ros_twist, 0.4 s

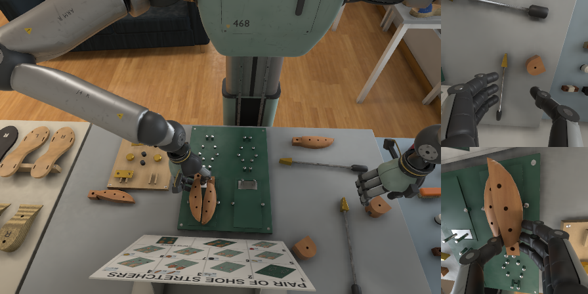R 316 -179 60, 2 16 -99, -2 -99 -16, 18, tips 0 -20 144, 23 20 146, 0 15 146, -23 13 146. L 372 326 136, 0 -1 -100, 0 100 -1, 55, tips 0 37 145, 23 -35 146, 0 -36 147, -23 -35 146. Base. Camera 672 -65 775, -57 -5 -82, -5 100 -2

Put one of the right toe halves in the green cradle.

right_twist: {linear: {x: 0.000, y: 0.001, z: -0.018}, angular: {x: 0.00, y: 0.00, z: 0.00}}
right_gripper: {position: 0.003}
right_thumb: {thumb_x: 0.000, thumb_y: 0.000, thumb_z: 0.000}
right_index: {index_x: 0.000, index_y: 0.000, index_z: 0.000}
right_middle: {middle_x: 0.000, middle_y: 0.000, middle_z: 0.000}
right_ring: {ring_x: 0.000, ring_y: 0.000, ring_z: 0.000}
left_twist: {linear: {x: 0.000, y: 0.000, z: 0.000}, angular: {x: 0.00, y: 0.00, z: 0.00}}
left_gripper: {position: 0.055}
left_thumb: {thumb_x: 0.000, thumb_y: 0.000, thumb_z: 0.000}
left_index: {index_x: 0.000, index_y: 0.000, index_z: 0.000}
left_middle: {middle_x: 0.000, middle_y: 0.000, middle_z: 0.000}
left_ring: {ring_x: 0.000, ring_y: 0.000, ring_z: 0.000}
cmd_vel: {linear: {x: 0.000, y: 0.000}, angular: {z: 0.000}}
